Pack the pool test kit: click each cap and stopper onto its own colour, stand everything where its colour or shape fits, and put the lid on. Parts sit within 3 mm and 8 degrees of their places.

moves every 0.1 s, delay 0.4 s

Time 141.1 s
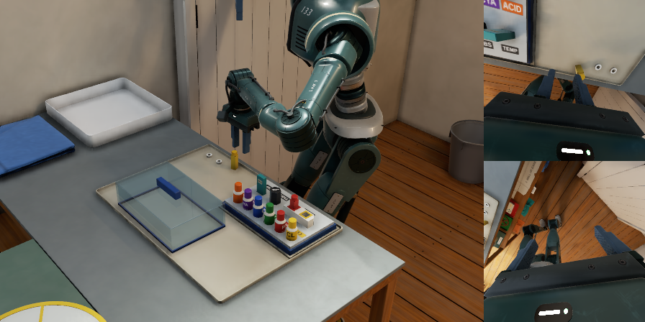C532 R497661754500600500498500600110e551604806 L498721630500600501435500576036e532667559

hold
hold
hold
hold
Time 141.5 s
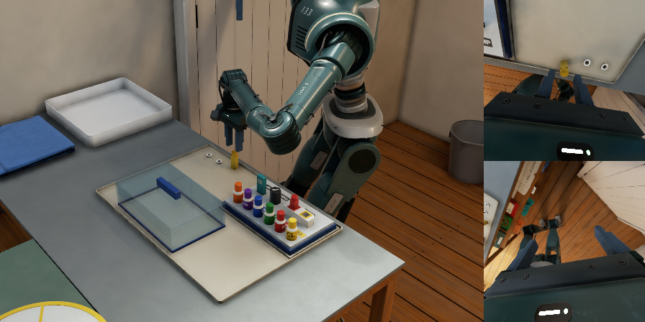C532 R497661754500600500498500600110e551604806 L494726638500600501435499576036e523674568

L501506500500501500494
L501511500
L501512500
L500510500e500500500
L500506500
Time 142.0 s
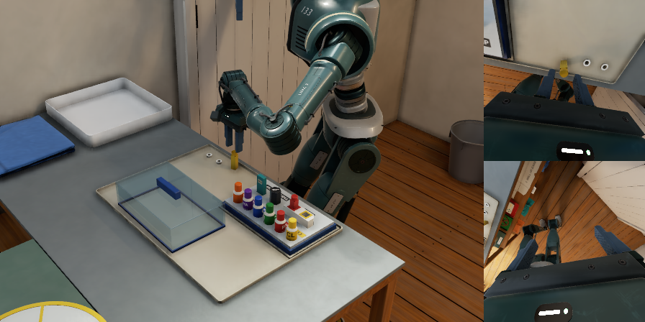C532 R497661754500600500498500600110e551604806 L494726638500600501436499576034e523674568

L499502500
hold
hold
L500500500500500500470
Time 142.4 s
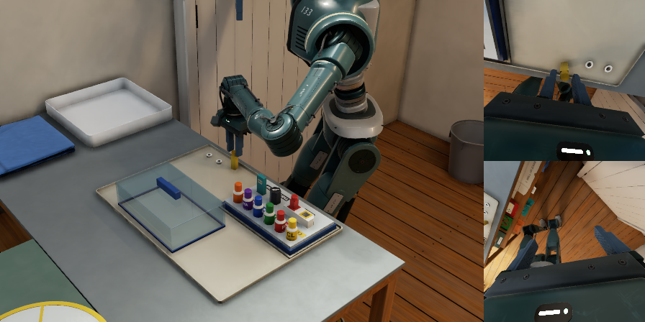C532 R497661754500600500498500600110e551604806 L494731638500600501436499577030e524675568

hold
hold
hold
L500497499
